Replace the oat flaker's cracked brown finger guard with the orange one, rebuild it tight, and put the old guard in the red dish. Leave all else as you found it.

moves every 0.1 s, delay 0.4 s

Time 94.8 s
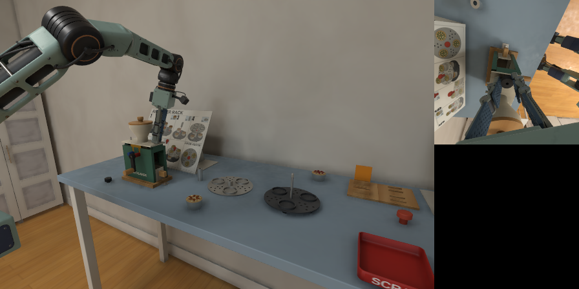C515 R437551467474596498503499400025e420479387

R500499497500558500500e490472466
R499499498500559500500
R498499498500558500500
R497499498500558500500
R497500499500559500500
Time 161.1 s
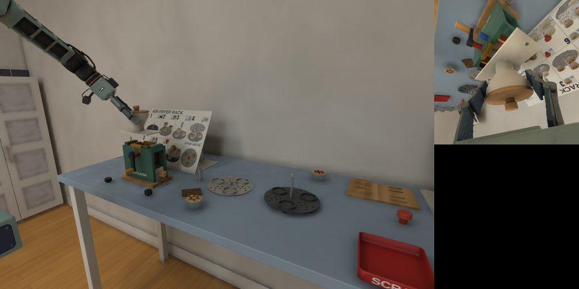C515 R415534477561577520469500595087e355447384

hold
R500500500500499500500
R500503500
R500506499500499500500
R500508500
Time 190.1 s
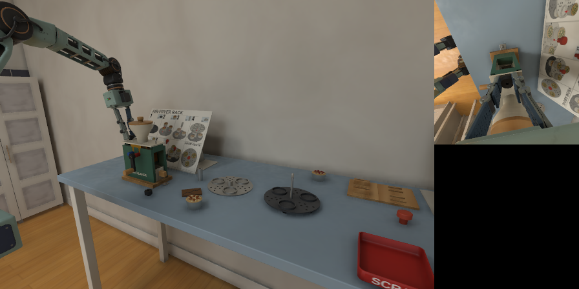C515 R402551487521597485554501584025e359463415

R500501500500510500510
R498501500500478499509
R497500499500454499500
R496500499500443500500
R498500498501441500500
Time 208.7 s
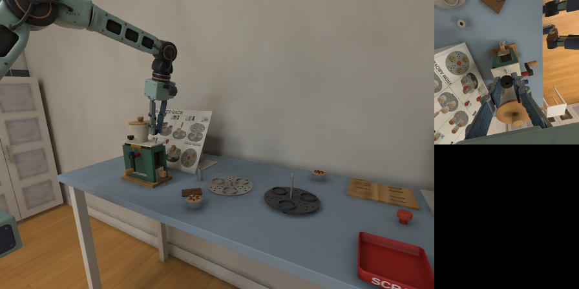C515 R436544466478597514448500415024e393459393

hold
hold
R501500500500501499500
hold
hold
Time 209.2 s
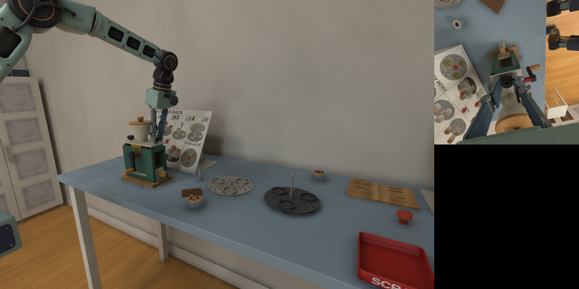C515 R436551466477596513448500415024e394460395

R500500499500525500500
R499500499500550500500
R498499499500558500500
R498499499500554500505
R499500500500535500500
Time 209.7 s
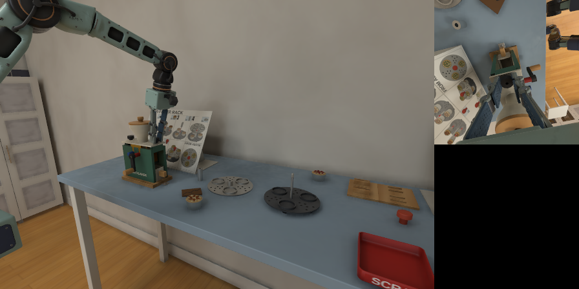C515 R436551466478597514443499418024e394460395

R500500500500509500510
R502500501499477500509
R502500501499453500500
R503501501500444500500
R502501501500442501500
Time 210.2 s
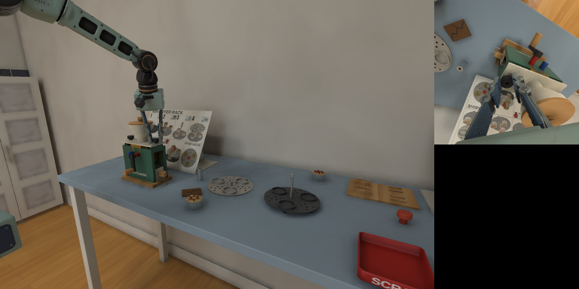C515 R435551465497596526401501488027e380452388

R501500502500441501500
R501501503501441500500
R500501503501443500500
R500500503500446500494e511522521
R500500502500465500500
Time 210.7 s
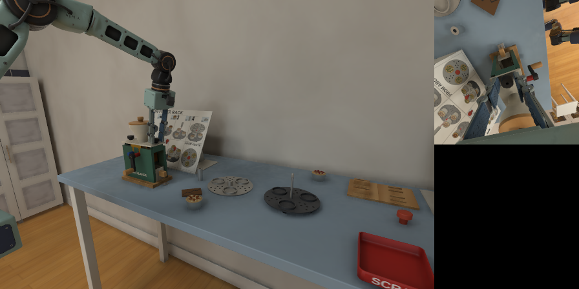C515 R437551466478597513450500414034e393459394

R499500501500492500484
R500500498500523500500
R500500498500547500500
R499500497500558500500
R499500498500558500500
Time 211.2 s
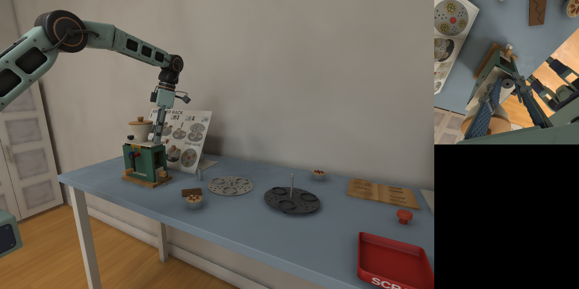C515 R437551467475596491532500405027e402471404

R498500498499559500500
R498500499499559501490
R498499499499559501500
R498499500499555501505
R499499500499534502500
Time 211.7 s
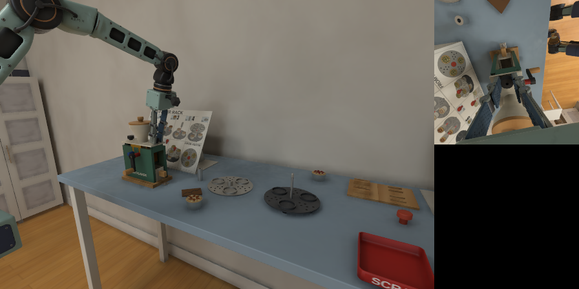C515 R436551465479597516445501417025e395461395

R500499501499507502510
R502499501500478501509
R503501500500454500500
R504501501500443500500
R502501502500442500500
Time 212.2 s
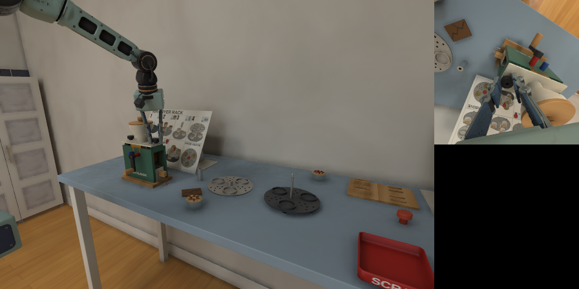C515 R435551465497597526401501487027e380452388

R501500503500440500500e527524520
R501500503500442500500
R499501503500442500500
R500501502500447500494
R500500502500466500500
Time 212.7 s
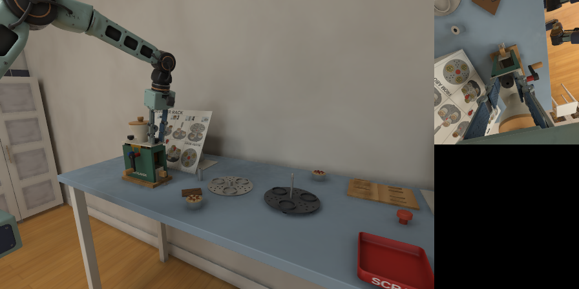C515 R437551466478597513449500414034e393459393

R500500501500491500484
R499500499500522500500
R499500498500547500500
R499500497500557500500
R499500498500559500500
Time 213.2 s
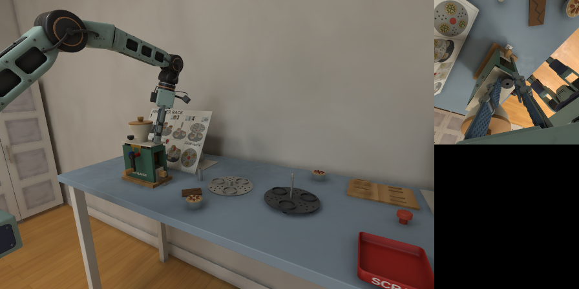C515 R437551467476597491531499405027e402471403

R498500498499558500490
R498500499499557501500
R498500500499557501500
R498500500499554501505
R499500501500535501500
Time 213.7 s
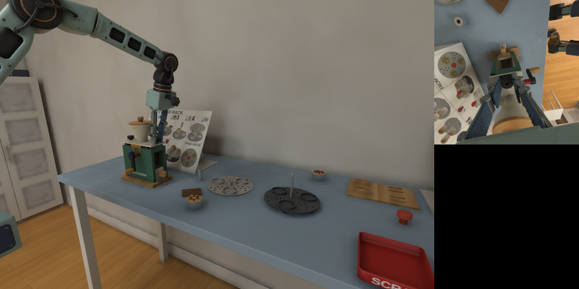C515 R437551465479597515443501418025e395461395

R500500501500508501510
R502500502500478501509
R502500501499453501500e525514512
R504500501500443500500
R502501502500442500500
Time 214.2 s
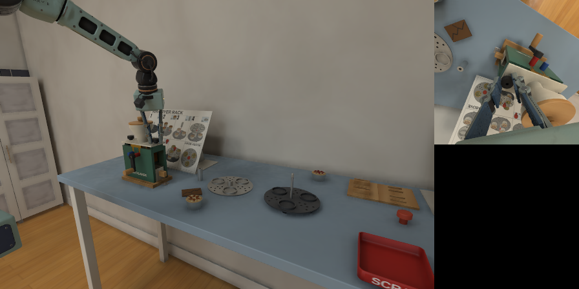C515 R435551465498597526401501488027e381452388

R502500501500442500500
R501500502500442500500
R500501503500443500500
R500501503500446500494
R500501502500466500500
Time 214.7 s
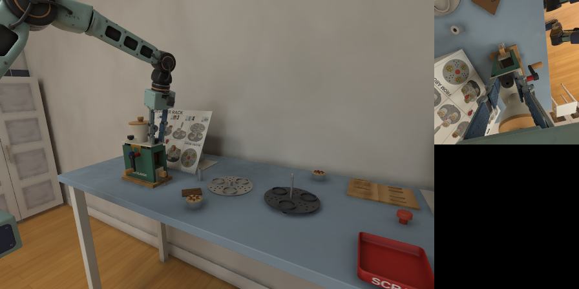C515 R437551466478597513449500414034e392459394

R500500500501491500484
R499500499501522500500
R500500498500547500500
R499500498500557500500
R499499498499557501500e475476484
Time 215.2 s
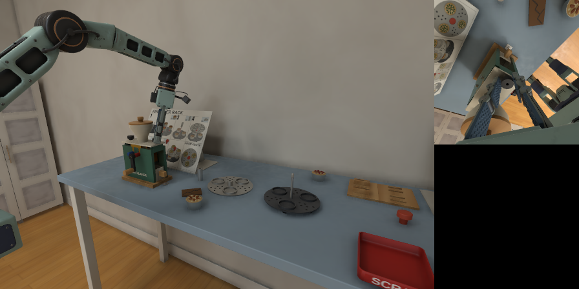C515 R437551467476597491531499405027e402471403

R498499499499557501500
R498499499499559501500
R498499500499559501500
R498499500499554501504
R499499501499534501500
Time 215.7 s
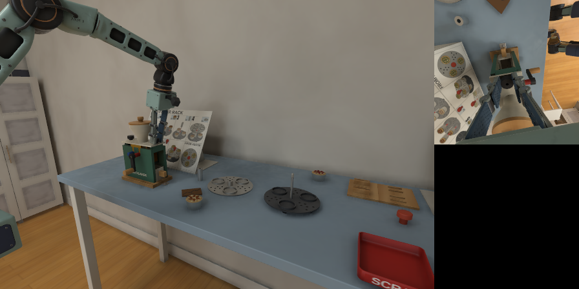C515 R437552465479596515445501417026e395461395

R500499500499508501510
R502499501500477501509
R503501500500453500500
R504501501500443500500
R502501502500441500500
